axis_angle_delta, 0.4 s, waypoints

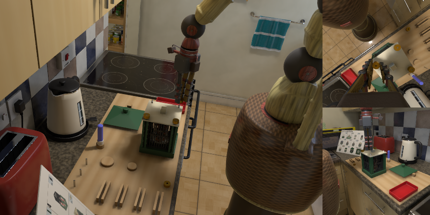R 416 92 1143, 1 0 -100, 31 95 0, 22. Camera 115 1074 1738, 30 -79 -54, -90 -42 11

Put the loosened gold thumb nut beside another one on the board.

position: -2.7 9.5 0.7; rotation: 0.01 0.01 -1.00 40.7; gripper: 1.2
